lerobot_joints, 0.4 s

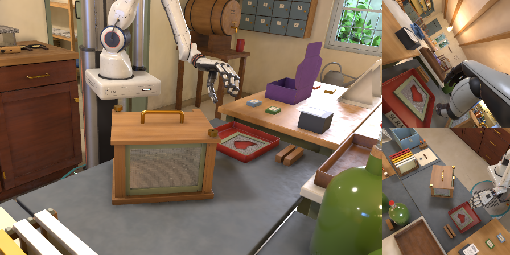R joints -56 16 140 72 -66 -24, 496 331 908, 61 -11 -78, 73 46 51, 70, tips 21 21 176, 30 112 178, 5 113 178, -18 113 173, -39 115 155. Torso joints 496. Base. Camera 1534 -450 1282, -79 48 -38, 49 87 8
{"j1.pos": -56.2, "j2.pos": 16.2, "j3.pos": 140.3, "j4.pos": 71.8, "j5.pos": -65.7, "j6.pos": -24.4, "grip.pos": 51, "thumb_x.pos": 21.0, "thumb_y.pos": 20.8, "thumb_z.pos": 176.3, "index_x.pos": 29.9, "index_y.pos": 111.8, "index_z.pos": 178.0, "middle_x.pos": 5.4, "middle_y.pos": 112.6, "middle_z.pos": 177.9, "ring_x.pos": -17.9, "ring_y.pos": 113.1, "ring_z.pos": 172.9, "little_x.pos": -38.9, "little_y.pos": 115.4, "little_z.pos": 155.5, "t1.pos": 495.5, "forward.pos": 0.0, "left.pos": 0.0, "turn_left.pos": 0.0}

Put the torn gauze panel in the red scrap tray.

{"done": true}
